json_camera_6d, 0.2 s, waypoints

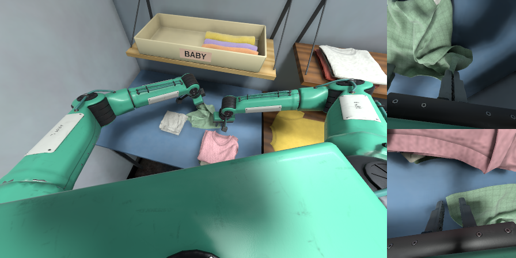R 160 -26 788, -3 39 92, -100 1 -3, 28. L 43 -162 774, 29 18 94, -28 -92 27, 2. Base. Camera 687, 0 -50 -87
{"right": {"position": [0.160, -0.026, 0.788], "rotation": [0.017, 0.922, -0.387, -1.000, 0.006, -0.030], "gripper": 0.028}, "left": {"position": [0.043, -0.162, 0.774], "rotation": [-0.914, 0.343, 0.217, -0.283, -0.921, 0.267], "gripper": 0.002}, "base": [0.000, 0.000, 0.000]}

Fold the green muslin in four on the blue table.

{"right": {"position": [0.161, -0.024, 0.793], "rotation": [0.006, 0.922, -0.386, -1.000, -0.004, -0.024], "gripper": 0.028}, "left": {"position": [0.043, -0.162, 0.775], "rotation": [-0.914, 0.344, 0.217, -0.284, -0.921, 0.267], "gripper": 0.003}, "base": [0.000, 0.000, 0.000]}
